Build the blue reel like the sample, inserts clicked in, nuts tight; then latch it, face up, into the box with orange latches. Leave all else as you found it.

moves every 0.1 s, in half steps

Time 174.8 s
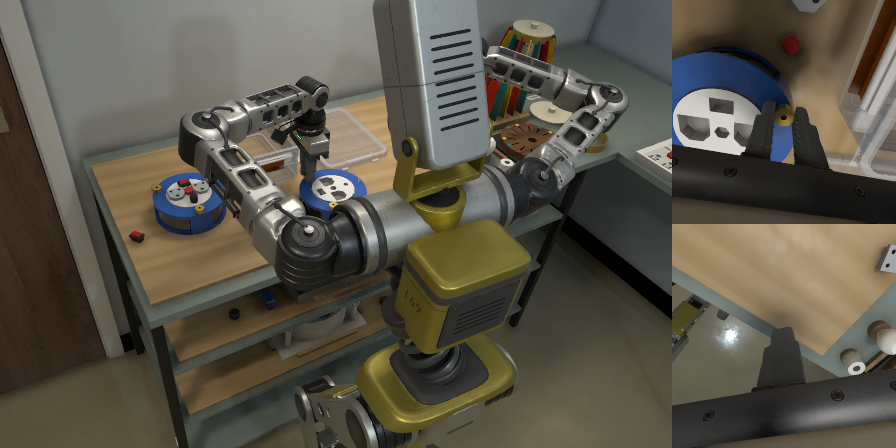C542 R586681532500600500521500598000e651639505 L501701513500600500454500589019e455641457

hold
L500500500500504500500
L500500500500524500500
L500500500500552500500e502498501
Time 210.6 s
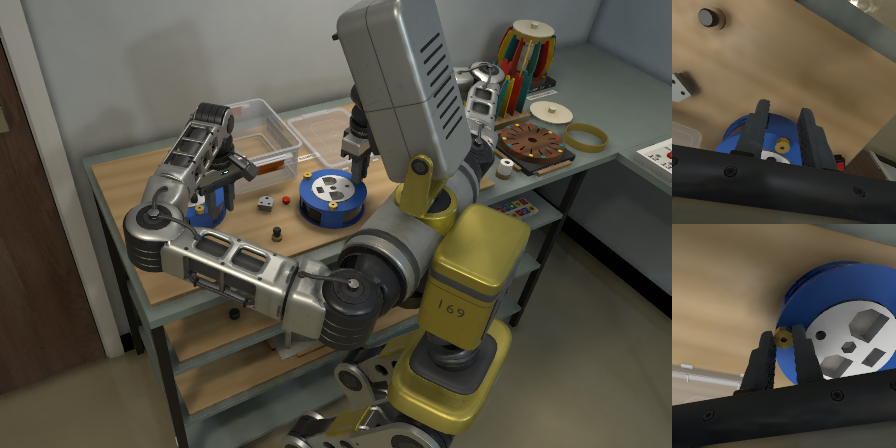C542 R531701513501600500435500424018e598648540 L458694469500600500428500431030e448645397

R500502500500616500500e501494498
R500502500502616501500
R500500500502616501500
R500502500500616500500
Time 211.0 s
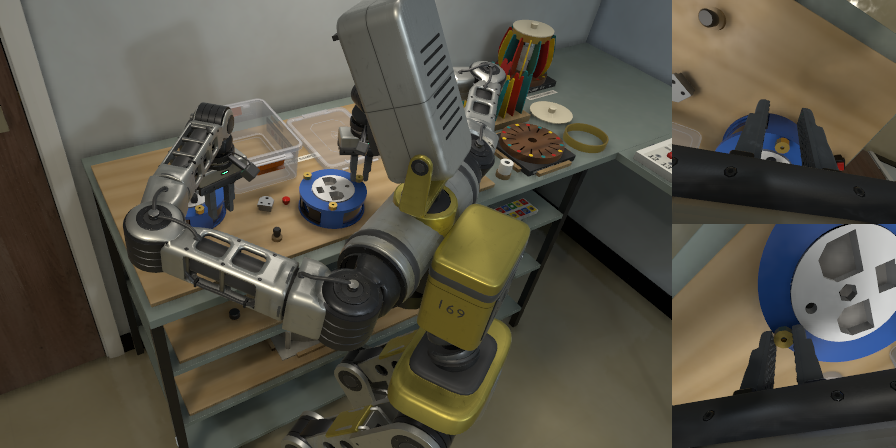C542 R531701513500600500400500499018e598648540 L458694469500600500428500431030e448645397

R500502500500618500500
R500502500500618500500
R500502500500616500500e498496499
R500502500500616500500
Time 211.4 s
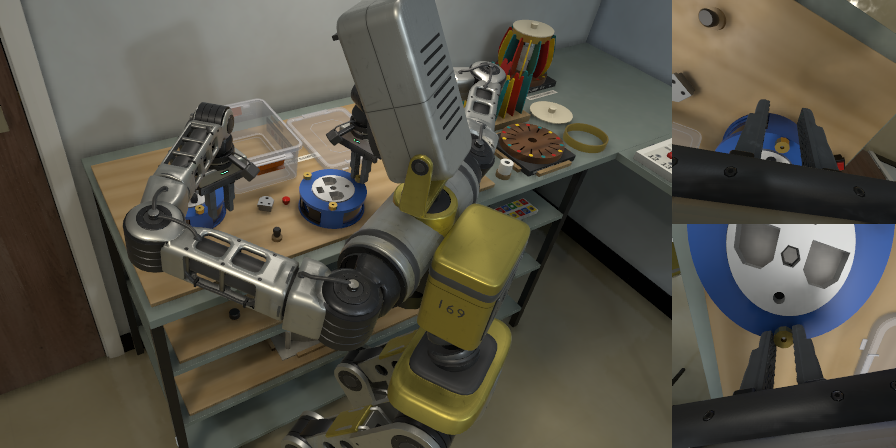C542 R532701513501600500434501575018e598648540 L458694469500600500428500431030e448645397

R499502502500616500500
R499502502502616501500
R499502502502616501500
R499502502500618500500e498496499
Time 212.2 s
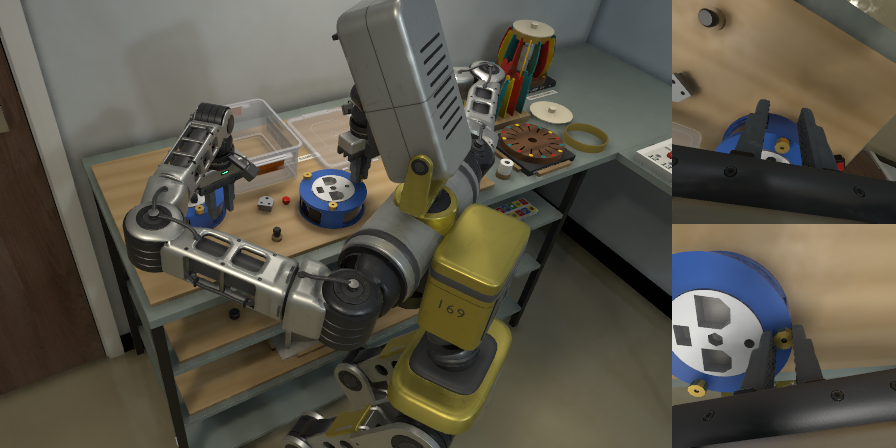C542 R531701513501600500584499554018e598648540 L458694469500600500428500431030e448645397

R500502500502616501500e503498500
R500502500500616500500
R500502500500616500500
R500502500500618500500
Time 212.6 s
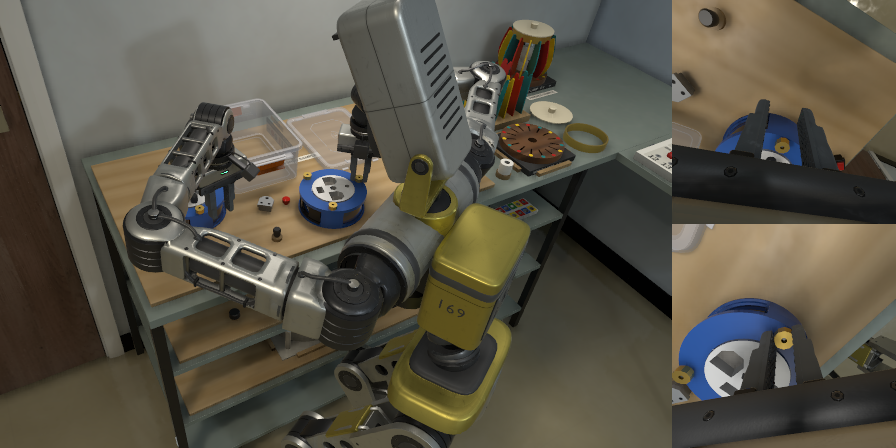C542 R531701513500600500596500472018e598648540 L458694469500600500428500431030e448644397

R500502500500606500500e498496499
R500502500500588500500
R500502500500560500500
R500502500500528500500
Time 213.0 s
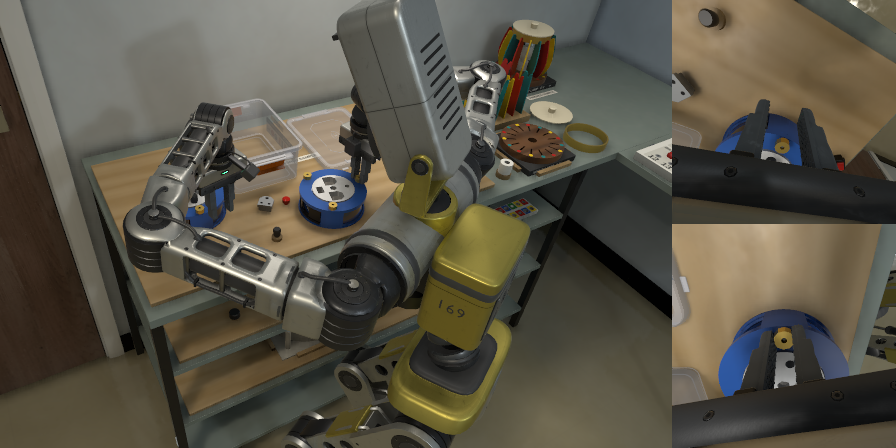C542 R532701513500600500567500426018e598647540 L458694468500600500428500431030e448645397

hold
hold
R500502500500500500510
R500502500500500500508
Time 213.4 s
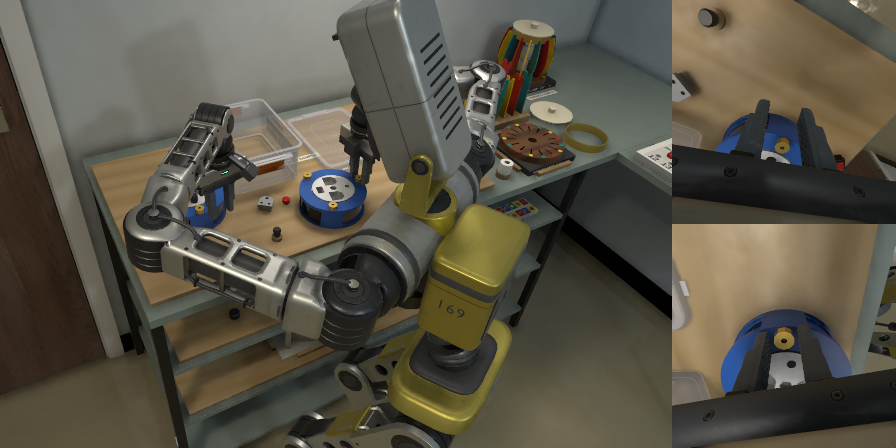C542 R532701513500600500566500425028e598647540 L458694469500600500428500431030e448645397

hold
R500500500500498500500
R500500500500494500500
R499500502500470500500
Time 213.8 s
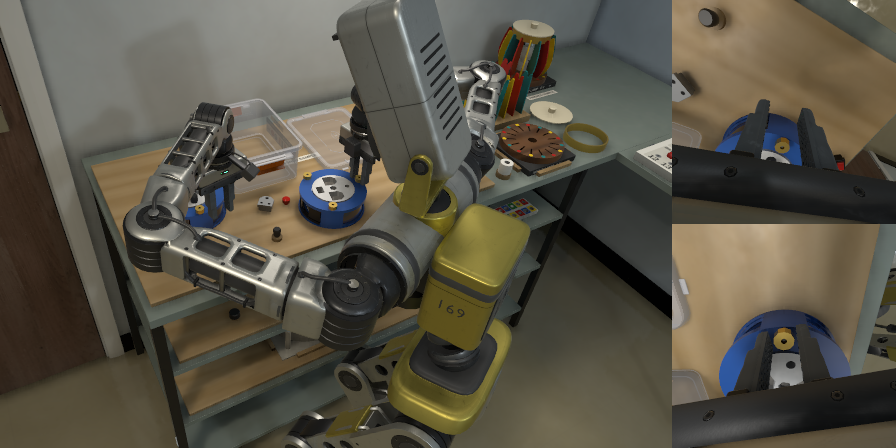C542 R532701513501600500569500427026e598647540 L458694469500600500428500431030e448645397

R499500502500442500500
R500498500500414500500
R500498500500396500500
R500500500500386500500e498496499
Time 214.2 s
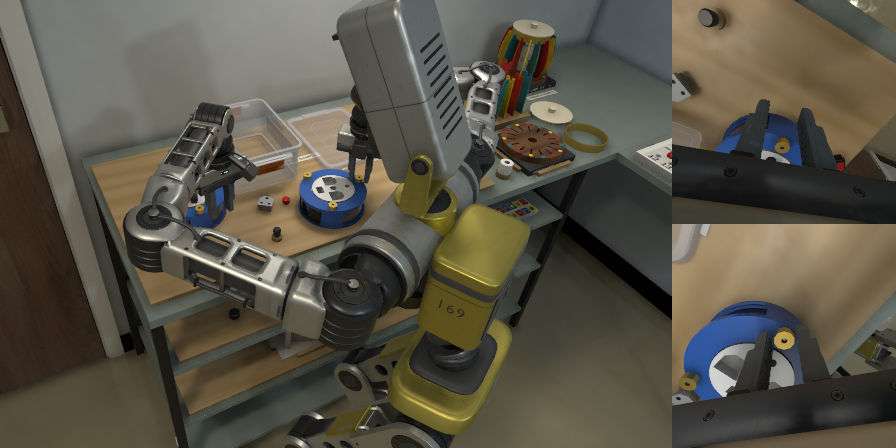C542 R531701514501600500599499485026e598648540 L458694469500600500428500431030e448645397

R500500500500384500500
R500500500500384500500
R500502500498384499500
R500500500498384499500
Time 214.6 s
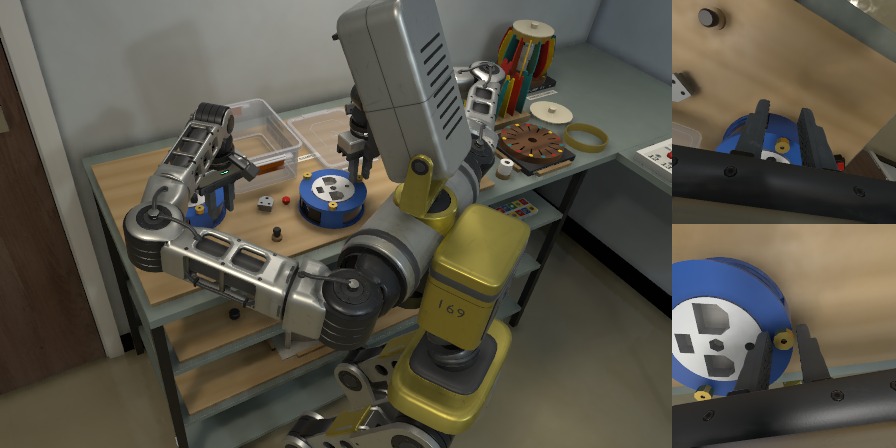C542 R531701514501600500576499565026e598648540 L458694469500600500428500431030e448645397

R500500500500382500500
R500500500500382500500e503496500
R500500500500384500500
R500500500500384500500
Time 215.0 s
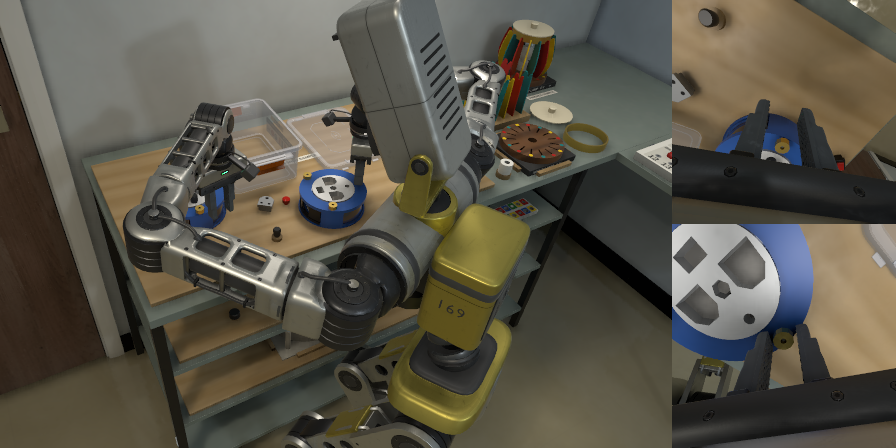C542 R531701513500600500500500600026e598647540 L458694469500600500428500431030e448645397

R500500500498384499500
R500500500498384499500
R500500500500384500500e501494498
R500500500500384500500
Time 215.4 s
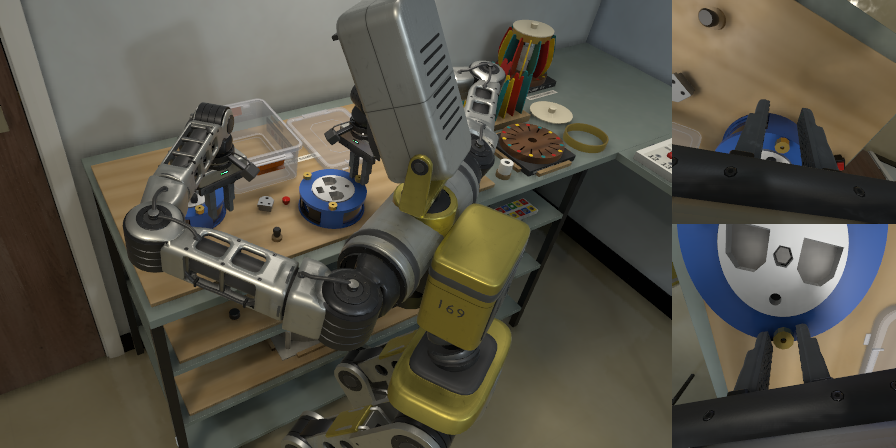C542 R531701514500600501425500566026e598647540 L458694469500600500428500431030e448645397

R500500500500384500500
R500500500498384499500
R500500500498384499500
R500500500498384499500
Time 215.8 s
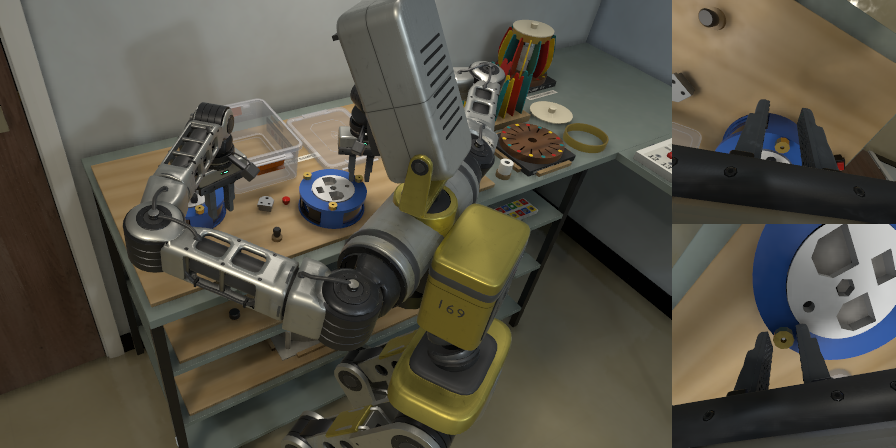C542 R531701513501600500401501486026e598648540 L458694469500600500428500431030e448645397

R500500500500384500500
R500500500500384500500
R500500500500382500500e501492498
R500500500498382499500
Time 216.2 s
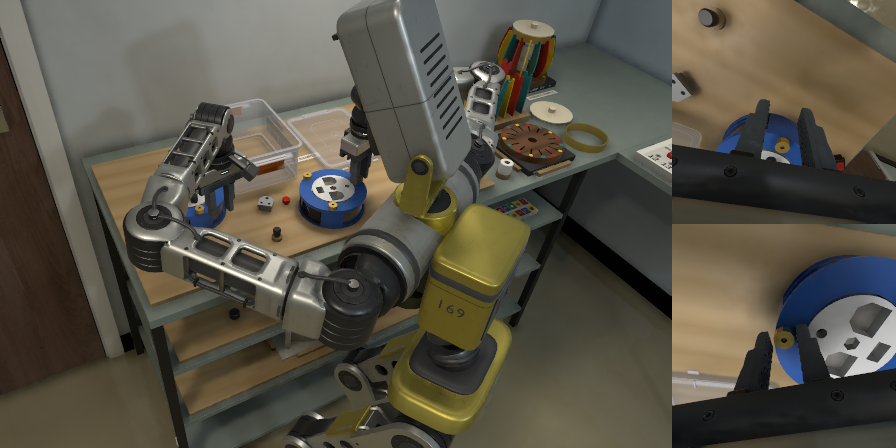C542 R531701514500600500446500416026e598648540 L458694469500600500428500431030e448645397

R500500500498386499500
R500500500500404500500
R500500500500426500500
R500500500500458500500
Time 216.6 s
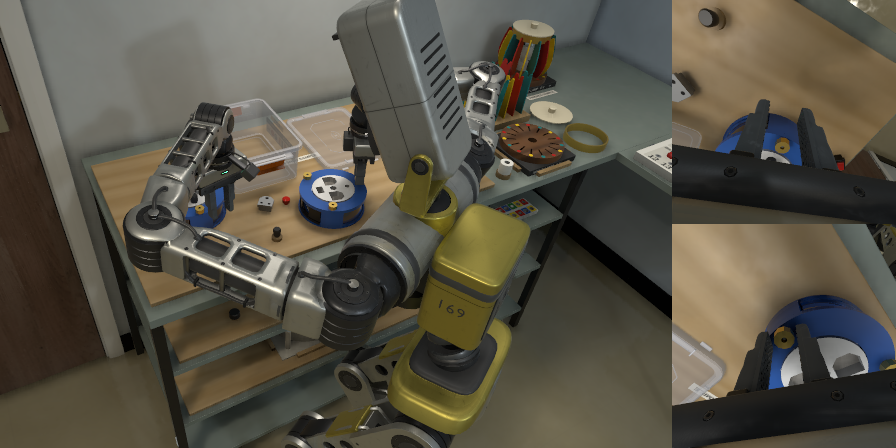C542 R531701513500600500507500400026e598648540 L458694469500600500428500431030e448645397

R500500500500484500500
hold
hold
R500500500500500500474
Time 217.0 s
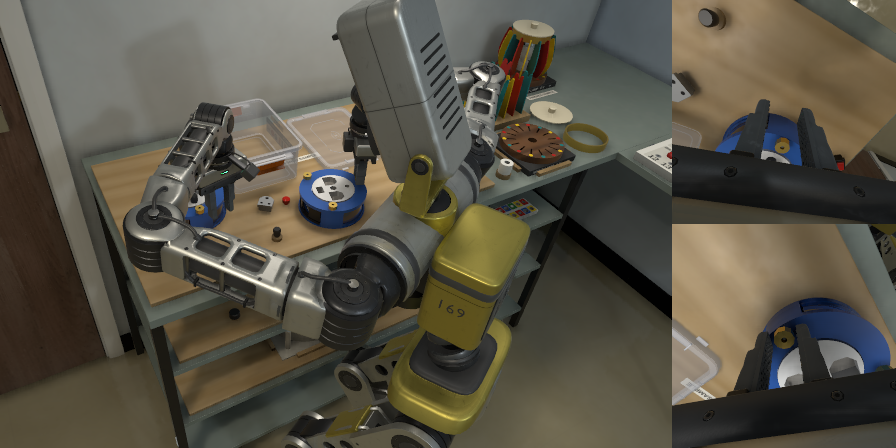C542 R531701513500600500510500401019e598648540 L458694469500600500428500431030e448645397

hold
hold
hold
R500500500500506500500
R500500500500530500500
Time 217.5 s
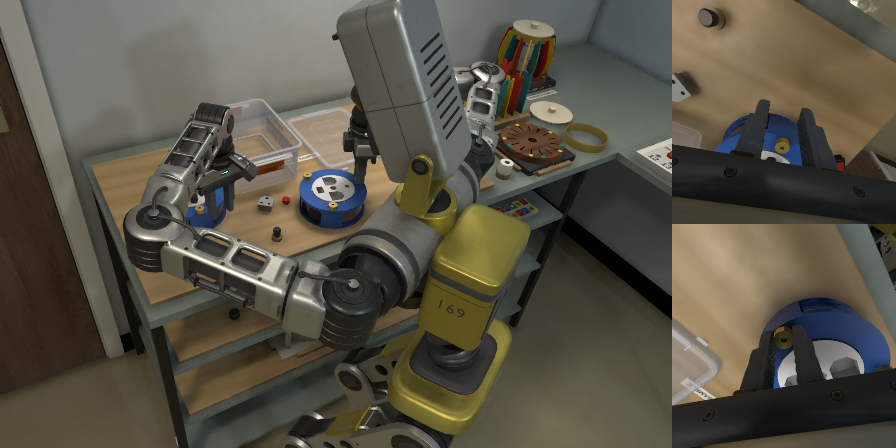C542 R531701513500600500509500400019e598648540 L458694469500600500428500431030e448645397

R500500500500558500500
R500500500500586500500
R500500500500606500500
R500500500500614500500
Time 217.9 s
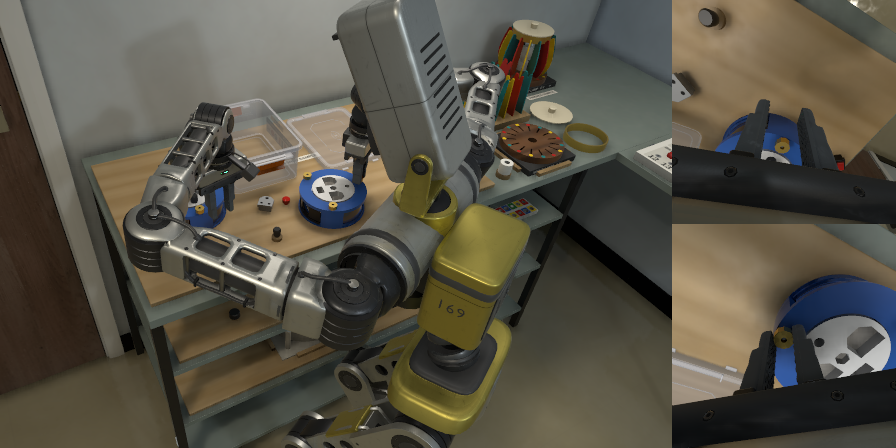C542 R531701513500600500452500412019e598648540 L458694469500600500428500431030e448645397

R500502500500616500500e501492498
R500502500500616500500
R500500500500616500500
R500502500500616500500
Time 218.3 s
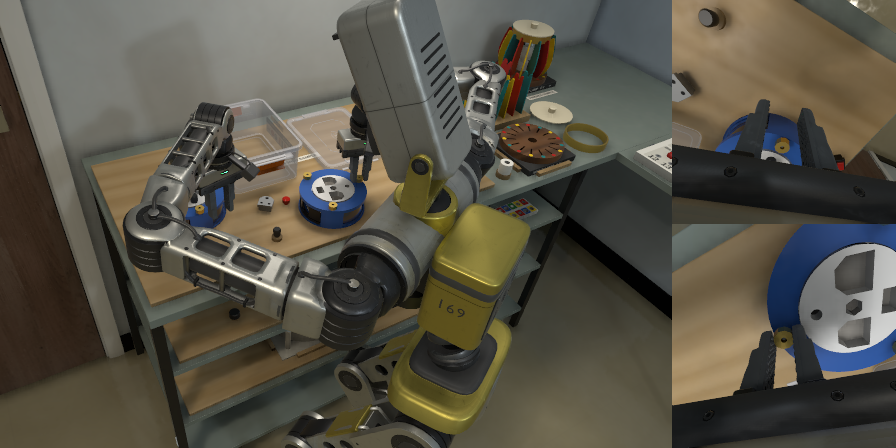C542 R531701513500600500402500478019e598648540 L458694469500600500428500431030e448644397

R500502500501616498500
R500502500501616498500
R500502500502616501500
R500502500502618501500
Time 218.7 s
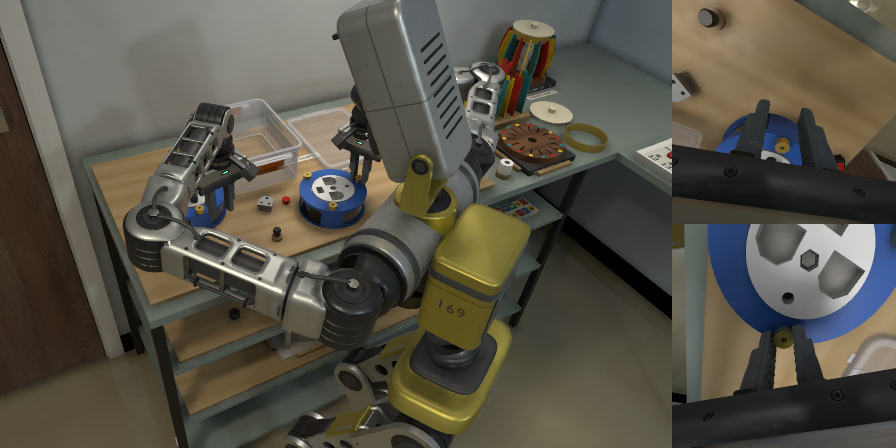C542 R531701513500600500419500559018e598648540 L458694469500600500428500431030e448644397

R500502500500618500500e501492498
R500502500500616500500
R500502500500616500500
R500502500500616500500
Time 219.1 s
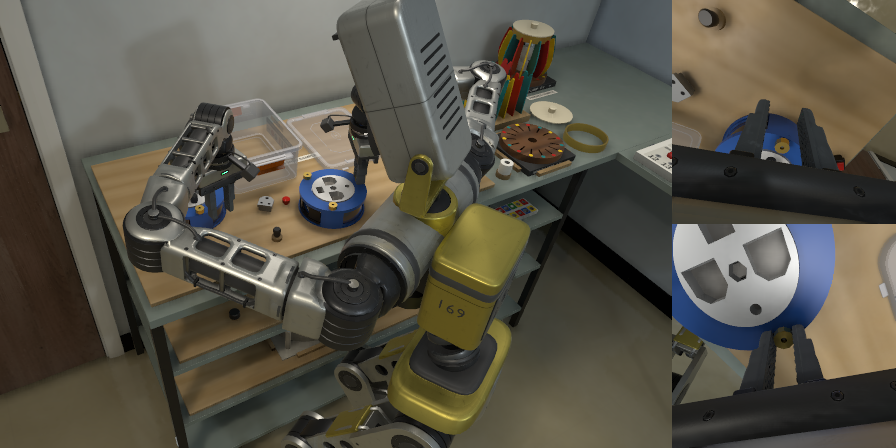C542 R531701513500600500492500600018e598647540 L458694468500600500428500431030e448645397

R500502500500616500500
R499502502500616500500
R499502502501618498500
R499502502501618498500
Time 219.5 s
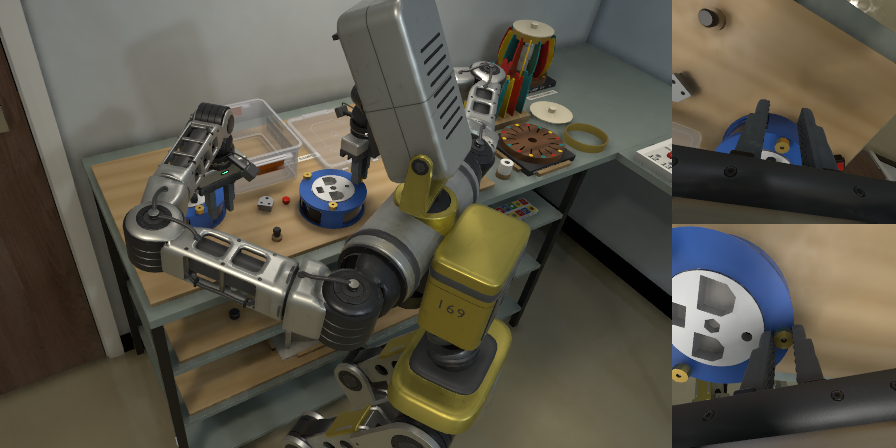C542 R531701513501600500570500571018e598648540 L458694468500600500428500431030e448644397

R500502500502616501500e501496498
R500502500502616501500
R500502500500616500500
R500502500500616500500
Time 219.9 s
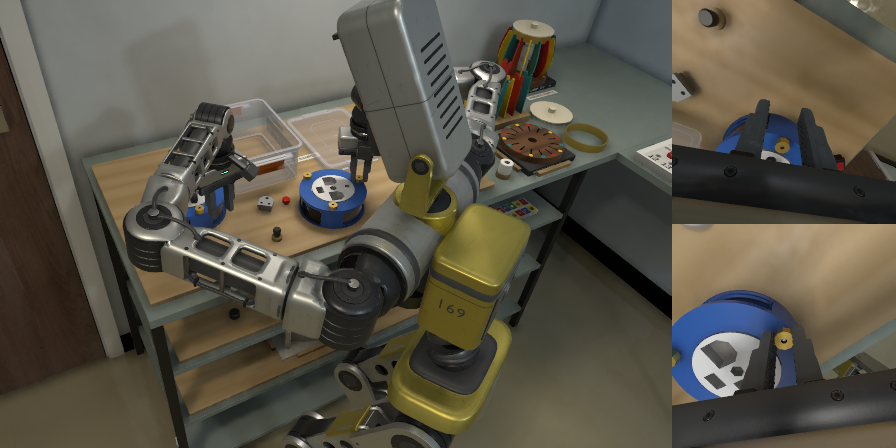C542 R531701514500600500600500493018e598647540 L458694469500600500428500431030e448644397

R500502500500614500500
R500502500500598500500e498496499
R500502500500576500500
R500502500500542500500
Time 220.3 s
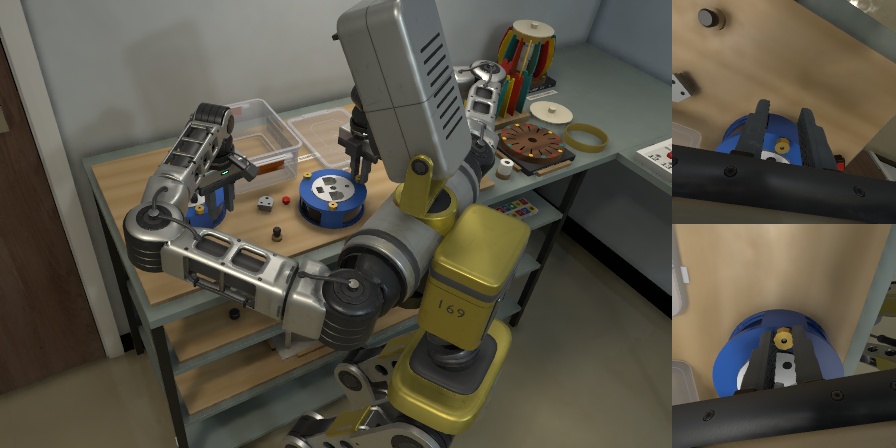C542 R532701513500600500571500430018e598647540 L458694468500600500428500431030e448645397

R500502500500516500500
hold
hold
R500502500500498500510 L511500506503490497470
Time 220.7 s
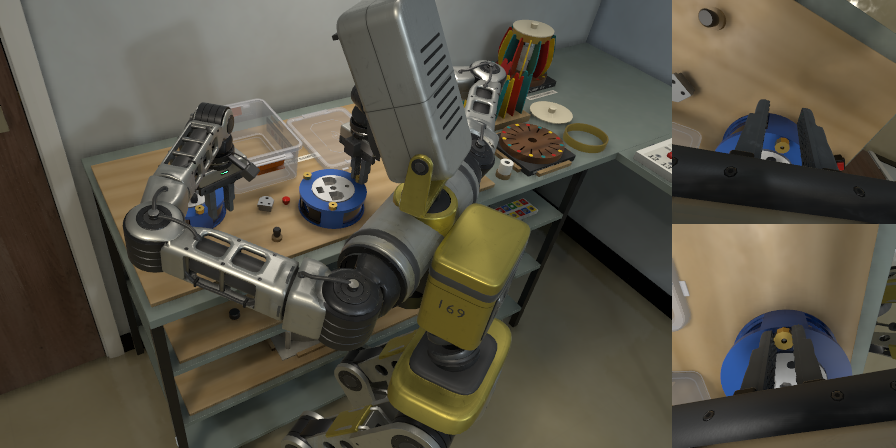C542 R532701513500600500566500425018e598647540 L458694469500600500428500431030e448645397

R500502500500494500508 L524498515505478491500
R500500500500470500500 L542496527507462482500
R498500499500442500500 L556494536506448477500
R498500499500412500500 L565494541506442474500
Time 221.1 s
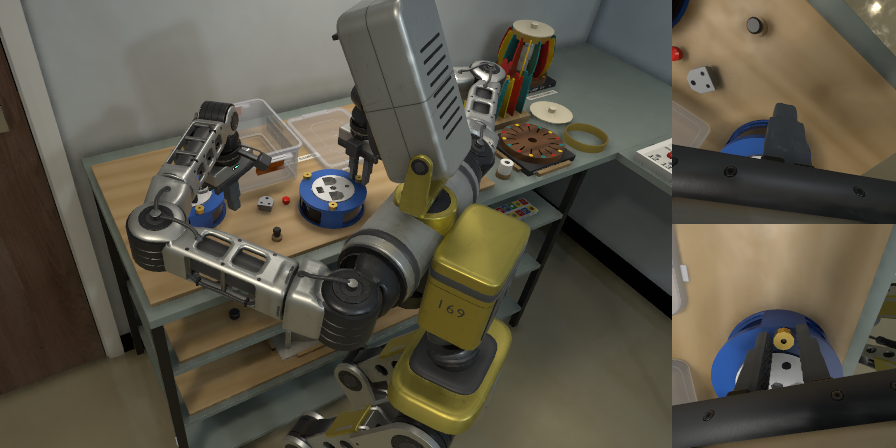C542 R531701513501600500580500440026e598647540 L466693474511599505449510415000e448647400

R499500502500392500500 L566492542506440471500e506510518
R502500501500386500500 L568492540501440467500e506510515
R500500500500384500500 L566492542500440466500e507512519
R500500500498382499500e500496500 L568492543497440463500
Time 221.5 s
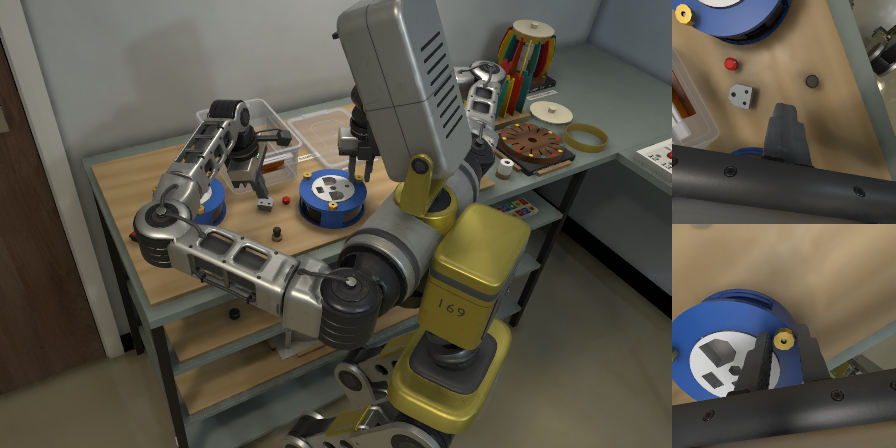C542 R531701513500600500598500518026e598648540 L480691483528595516494518402000e450649404

R500498500498382499500 L566492542494442464500
R500498500500384500500 L566490542491444461500
R500502500500384500500 L565496541489446463500
R500502500500382500500 L563516539490458468500
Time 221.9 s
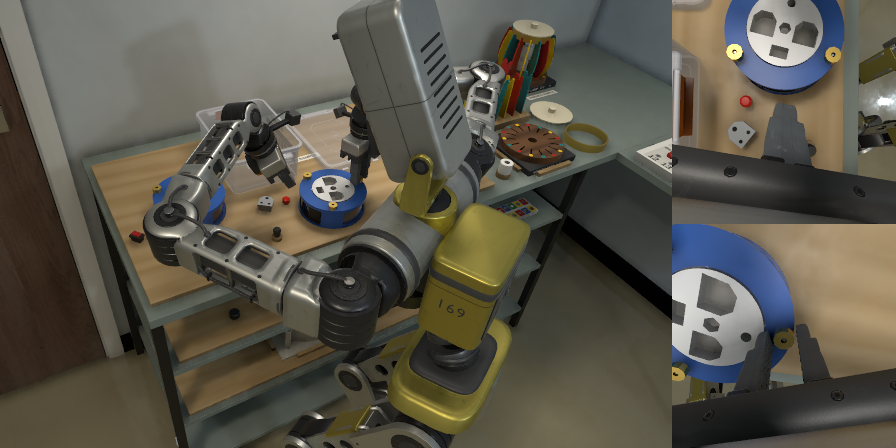C542 R531701513501600500551499586026e598647540 L494690492545586526539508408000e452653409

R500500500498382499500 L559540533492472478500
R500500500498384499500 L541544523496486489500
R500500500499384502500e503496497 L523532513
R500500500499382502500 L509522505
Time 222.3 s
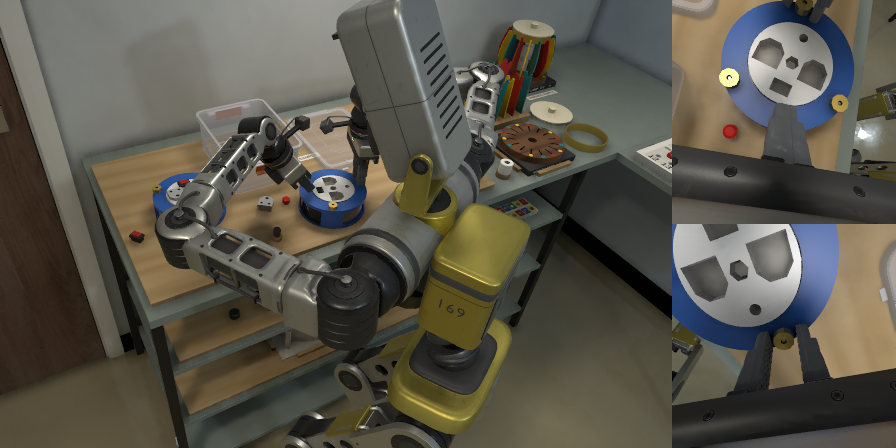C542 R531701513500600500457500590026e598647540 L504698497550582529551500414000e455659413

R500500500500382500500 L502516501
R500500500500382500500 L498512499
R500500500500384500500 L498512499
R500500500498384499500 L500512500
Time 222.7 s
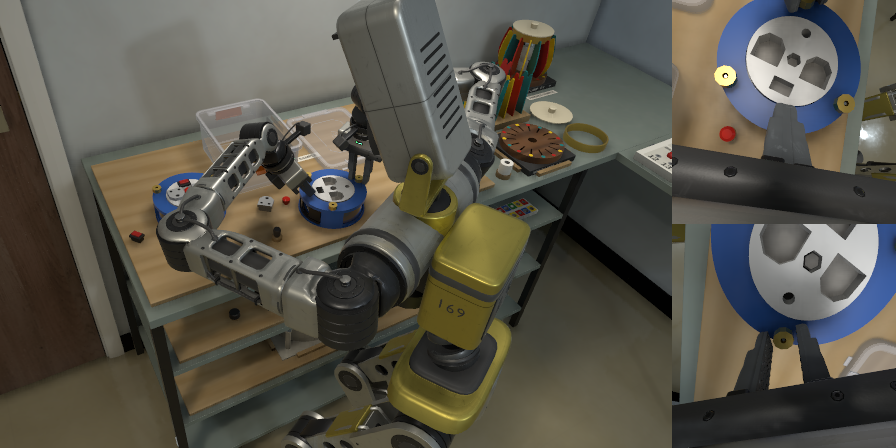C542 R531701513500600500407500537026e598648540 L504700497550582529551500414000e455660413

R500500500498386499500e496496499 L500510500
R500500500500402500500 L500506500
R500500500500424500500
R500500500500456500500
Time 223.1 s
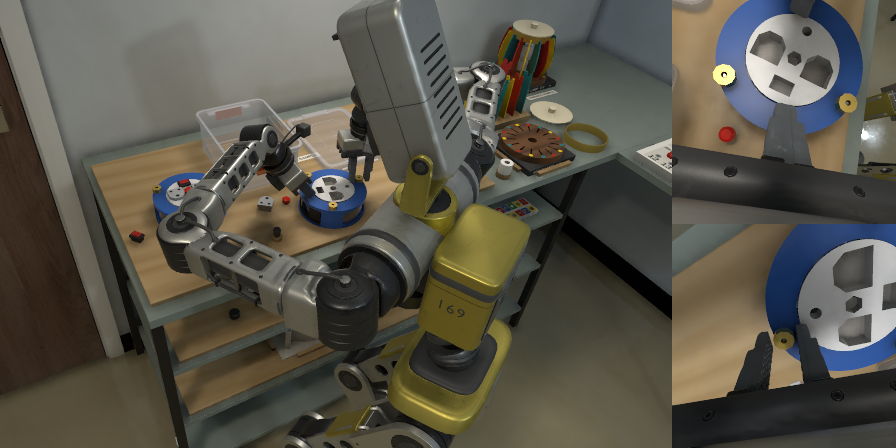C542 R531701513500600500406500467026e598648540 L504701497550582529551500414000e455661413

hold
hold
hold
R499500502500500500474 L500508500
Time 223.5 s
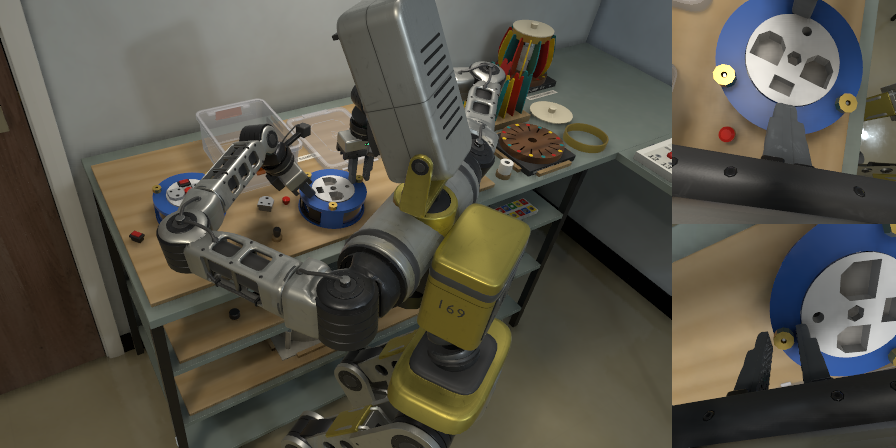C542 R531701513500600500408500460026e598648540 L504701497550582529551500414000e455661413

R499500502500504500500
R500500500500526500500 L500510500
R500500500500552500500 L500512500
R500500500500576500500
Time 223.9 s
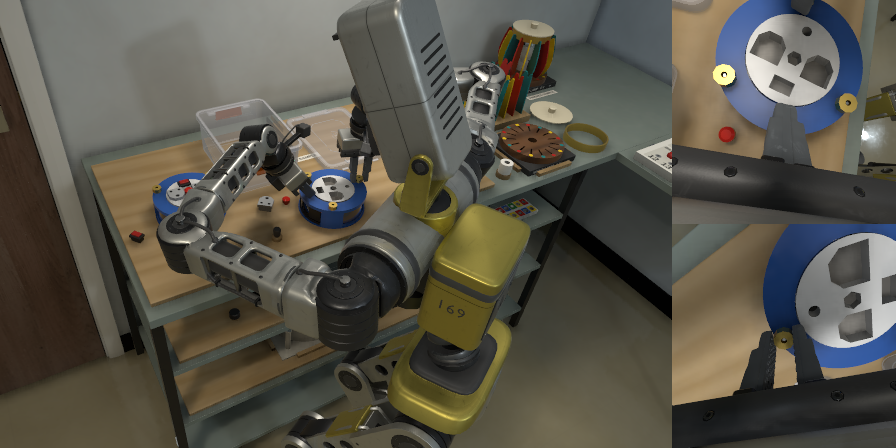C542 R531701513500600500401500485019e598648540 L504701497550582529550500414000e455661413

R500502500500594500500 L500514500
R500502500500602500500e498496499
R500502500500604500500
R500502500500604500500
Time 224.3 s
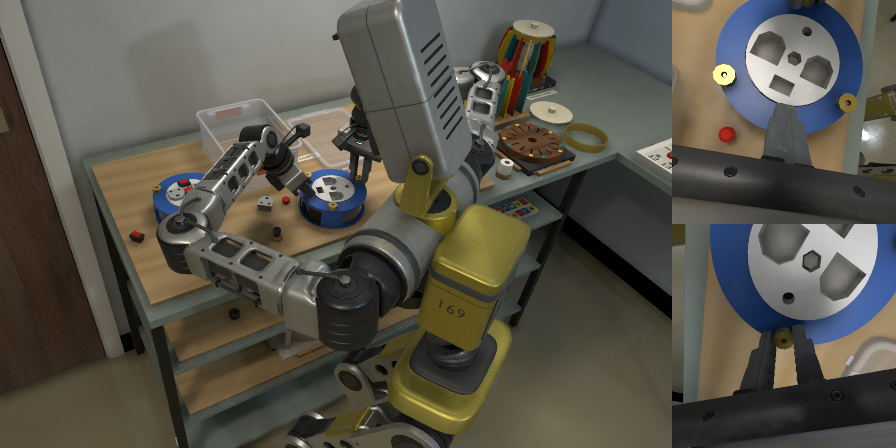C542 R531701513500600500417500556019e598648540 L504701497550581530550500414000e455661413

R500502500500602500500
R500502500500602500500
R500502500500600500500
R500502500500584500500e501494498
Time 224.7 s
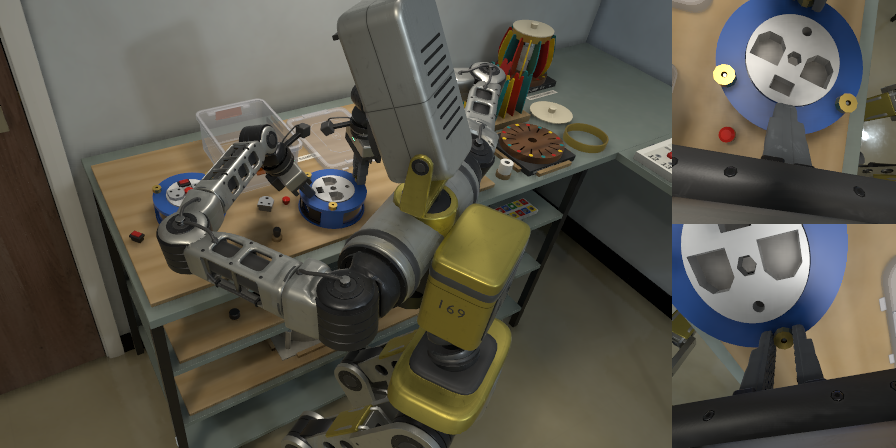C542 R531701513500600500476500597019e598648540 L504701497550581530550500414000e455661413

R500502500500566500500
R500502500500556500500
R500502500500554500500
R499502502501554498500
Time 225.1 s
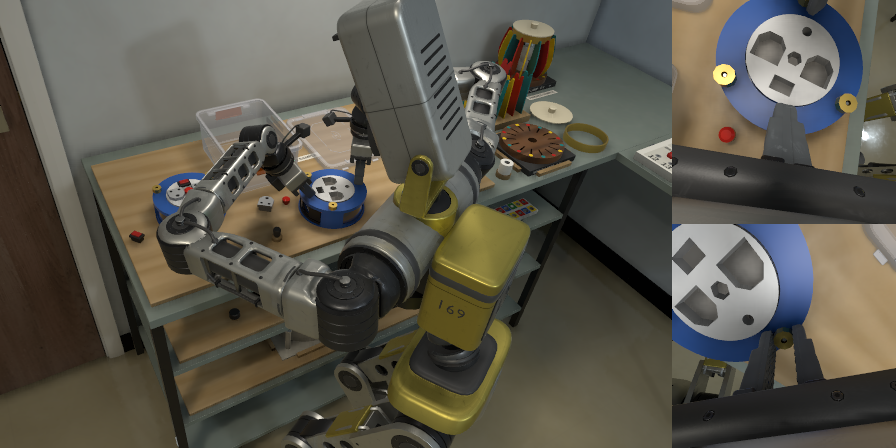C542 R531701513500600500518500598019e598648540 L504701497550581530550500414000e455661413

R499502502501554498500
R499502502500554500500
R500502500502554501500
R500500500502554501500
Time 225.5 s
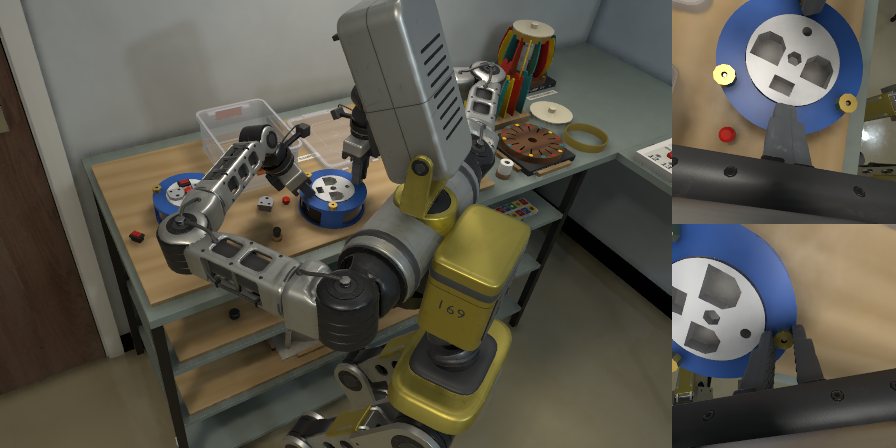C542 R531701513500600500555500584019e598648540 L504701497550581530550500414000e455661413

R499500502500550500500
R499500502500532500500
hold
hold
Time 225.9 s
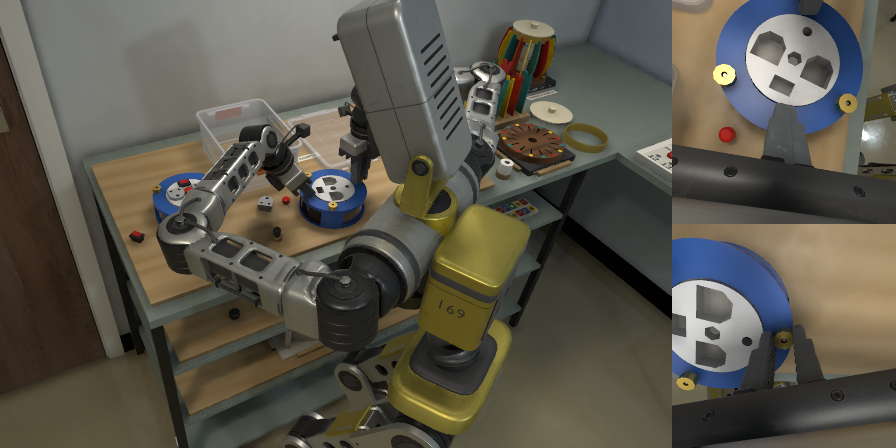C542 R531701513500600500570500572019e598648540 L504701497550581530551500414000e455661413

hold
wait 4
R497502503500526500500
R497502503500552500500
R499500502500564500500
